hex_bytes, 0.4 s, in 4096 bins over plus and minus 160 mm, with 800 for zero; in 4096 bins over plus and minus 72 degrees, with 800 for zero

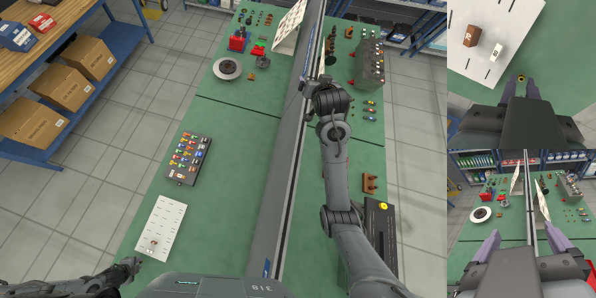R 343 462 450, 23 49 84, 97 -9 -22, 94. L -425 940 -248, 0 100 0, 8 0 -100, 24. Base. Camera 973, 0 93 36, 100 0 0

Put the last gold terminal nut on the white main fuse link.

8008008008008008000007FE80489D800800800BDE800800800
